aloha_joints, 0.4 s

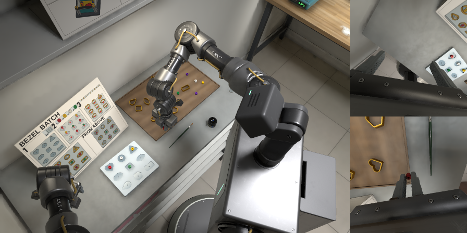R joints 83 42 -114 118 -67 -18 96, 403 -282 70, 0 0 -100, -93 38 0, 13. L joints 100 17 -117 78 -68 14 151, 602 193 191, 0 0 -100, 0 -100 0, 110. Torso joints 865. Base. Camera 223 358 1267, 11 -51 -86, -96 -27 4
[1.742, 0.304, -2.041, 1.357, -1.194, 0.247, 2.632, 1.00, 1.443, 0.730, -1.991, 2.063, -1.162, -0.318, 1.674, 0.12, 0.865, 0.000, 0.000, 0.000]

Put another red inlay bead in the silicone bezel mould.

[1.741, 0.305, -2.041, 1.359, -1.193, 0.246, 2.633, 1.00, 1.443, 0.405, -1.946, 1.848, -1.189, -0.229, 1.807, 0.09, 0.866, 0.000, 0.000, 0.000]
